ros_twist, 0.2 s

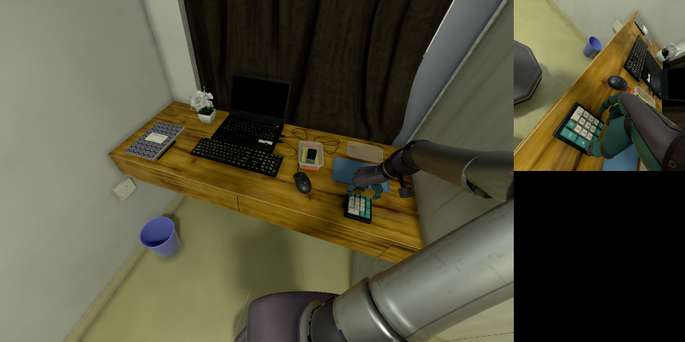R 463 -213 92, 4 -26 -96, 34 91 -23, 41, tips 15 9 124, 15 88 125, 7 43 74, -10 40 66, -22 39 60. Base. Camera 21 153 694, 68 1 -74, 1 -100 0

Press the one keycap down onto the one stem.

twist: {linear: {x: 0.054, y: -0.042, z: 0.166}, angular: {x: -0.24, y: -0.99, z: 0.15}}
gripper: {position: 0.040}
thumb: {thumb_x: 0.000, thumb_y: 0.000, thumb_z: 0.000}
index: {index_x: 0.000, index_y: 0.000, index_z: 0.000}
middle: {middle_x: 0.000, middle_y: 0.000, middle_z: 0.000}
ring: {ring_x: 0.000, ring_y: 0.000, ring_z: 0.000}
little: {little_x: 0.000, little_y: 0.000, little_z: 0.000}
cmd_vel: {linear: {x: 0.000, y: 0.000}, angular: {z: 0.00}}
